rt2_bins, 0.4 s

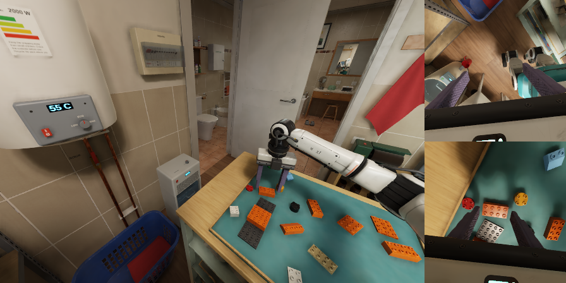R 484 -396 51, 0 0 -100, -59 -81 0, 73. L 232 292 324, 0 0 -100, 0 -100 0, 128. Base. Head -20 29. Camera 156 -31 500, 83 -29 -48, -34 -94 0

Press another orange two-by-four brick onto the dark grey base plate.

0 128 128 122 128 128 128 109 128 128 128 128 128 128 0 128 128 128 128 128
